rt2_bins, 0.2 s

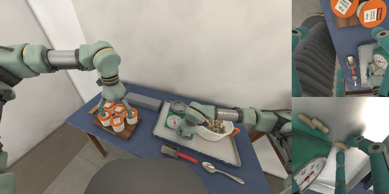R 424 -236 804, 11 -5 -99, -86 50 -12, 90, tips 0 -117 122, 18 10 147, -18 11 147. L 420 126 1029, 0 0 -100, 100 -9 0, 119, tips 0 68 147, 59 -33 147, -59 -34 147. Base. Head 0 40. Camera 111 -1 1369, 76 0 -65, 0 -100 0

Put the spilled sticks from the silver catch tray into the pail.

0 128 128 128 128 128 128 94 128 128 128 128 128 128 128 128 128 128 128 128 128 128 128 40 128 128 128 128 128 128 128 128 128 128 128 128 128 128
